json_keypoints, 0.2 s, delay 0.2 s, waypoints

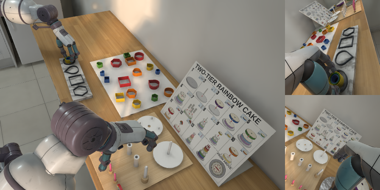R 518 -584 1127, 0 0 -100, 100 0 0, 119, tips 21 -14 152, 30 130 154, 6 130 155. L 621 248 907, 1 -3 -100, -46 89 -3, 33, tips 22 -30 153, 34 -86 155, 9 -81 153. Base. Camera 339 -887 1711, 42 58 -70, 84 -54 6
{"right": {"points": [517.8, -583.8, 1247.2, 448.4, -583.9, 1127.2, 587.4, -583.9, 1127.3], "thumb": [21.3, -13.6, 151.9], "index": [29.9, 129.6, 153.6], "middle": [5.8, 130.3, 154.5]}, "left": {"points": [620.0, 251.7, 1027.1, 608.6, 271.6, 906.4, 633.2, 224.4, 908.0], "thumb": [21.5, -29.8, 152.9], "index": [34.3, -86.2, 154.8], "middle": [8.8, -80.6, 153.4]}, "base": [0.0, 0.0, 0.000]}

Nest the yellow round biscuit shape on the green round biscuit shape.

{"right": {"thumb": [21.2, -13.5, 151.9], "index": [30.0, 129.5, 153.6]}, "left": {"points": [619.7, 251.3, 1027.0, 607.7, 273.2, 906.2, 634.0, 223.0, 907.8], "thumb": [21.6, -28.6, 152.9], "index": [34.4, -89.2, 155.0], "middle": [8.8, -82.8, 153.6]}, "base": [0.3, 0.0, 0.000]}
